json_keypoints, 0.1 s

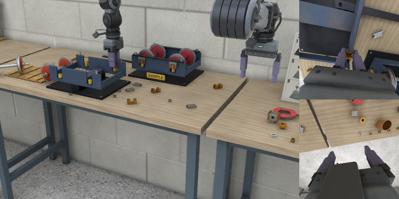R 160 -246 210, 0 0 -100, 0 -100 0, 94. L 362 467 93, 0 0 -100, 100 -1 0, 24. Base. Camera -1078 -502 638, 81 44 -39, 47 -88 0
{"right": {"points": [159.5, -246.6, 330.2, 159.8, -189.5, 210.3, 159.4, -303.5, 210.2]}, "left": {"points": [361.8, 467.7, 212.8, 384.3, 467.2, 92.8, 340.0, 467.5, 92.7]}, "base": [0.0, 0.0, 0.000]}

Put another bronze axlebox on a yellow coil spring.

{"right": {"points": [159.7, -246.6, 330.5, 160.1, -189.5, 210.6, 159.7, -303.5, 210.5]}, "left": {"points": [361.8, 467.8, 215.8, 389.3, 467.1, 95.9, 335.0, 467.5, 95.7]}, "base": [-0.1, 0.2, 0.000]}
